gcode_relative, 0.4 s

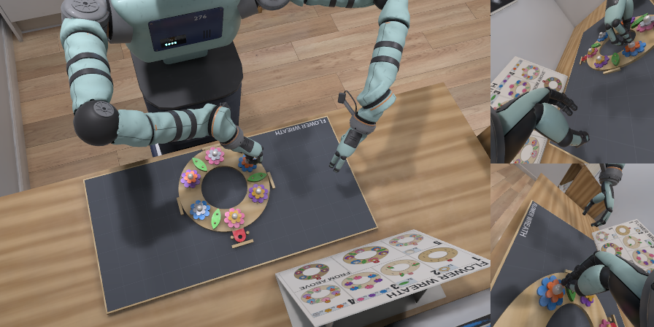R 402 89 74, 0 0 -100, 58 82 0, 0, tips 12 42 102, 19 39 104, 5 43 105. L 488 312 117, 0 0 -100, -71 71 0, 40, tips 12 -13 105, 20 -66 105, 5 -66 105. Base. Camera 848 -120 1128, -38 17 -91, 30 95 5

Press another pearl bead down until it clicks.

T1 G91 G1 X-1.3 Y0.4 Z-12.6
T1 M100 (thumb) -1.9 -7.8 2.0
T1 M100 (index) 1.3 2.7 1.2
T1 M100 (middle) 0.3 4.6 1.5
T2 G91 G1 X0.3 Y0.1 Z-0.2
